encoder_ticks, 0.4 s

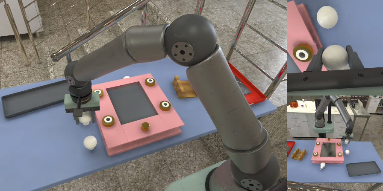R joints -40 35 1 97 -1 48 55, 455 352 968, 1 0 -100, 24 97 1, 46. Torso joints 559. Base. Camera -72 414 1626, 62 -34 -71, -41 -91 8
1598,2442,2060,3147,2038,2598,2672,46,559,0,0,2048

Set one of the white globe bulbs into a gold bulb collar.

1744,2362,2165,3233,1978,2604,2214,43,559,0,0,2048
